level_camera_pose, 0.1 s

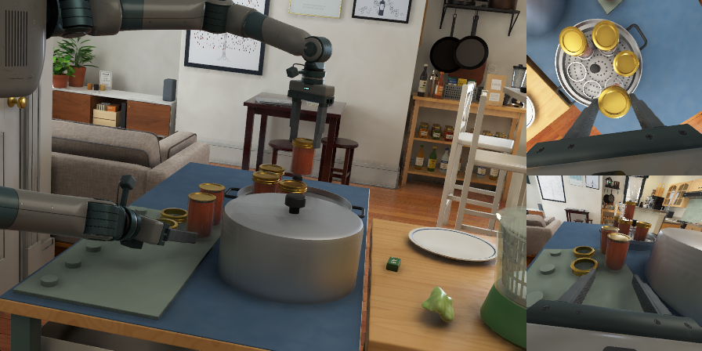R -149 493 1302, 48 34 81, 86 0 -51, 86. L 155 332 1706, 0 100 -1, -76 0 65, 73. Base. Camera 535, 3 25 97, 99 -10 0
R463623575548534581586500449086 L539583677500600499424500565073 B500500500

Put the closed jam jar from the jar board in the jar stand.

R463623576 L539597677500600499424500565063
